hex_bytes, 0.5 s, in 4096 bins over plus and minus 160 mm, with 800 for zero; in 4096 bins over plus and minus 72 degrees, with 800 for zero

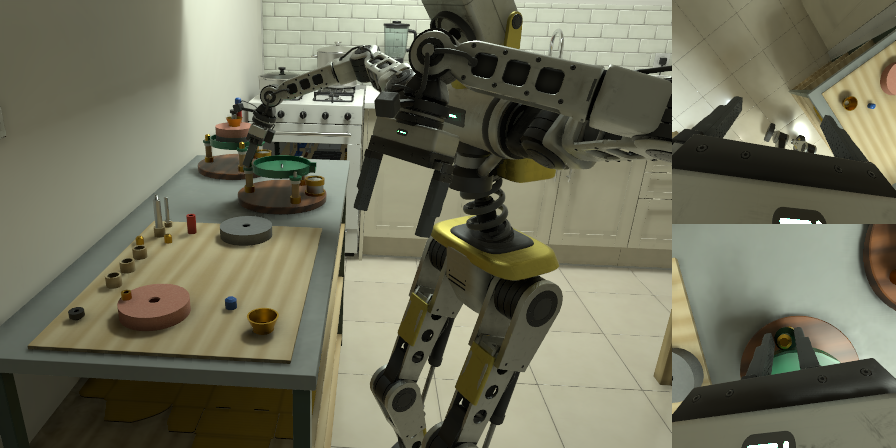R -254 452 1643, -37 93 1, 4 1 100, 29. L 80 264 706, -24 95 -19, -61 0 79, 110. Base. Camera 575, 1 37 93, 100 -2 0

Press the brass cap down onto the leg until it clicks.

8617FC7158037F1800BC8800800800800800800000800800800
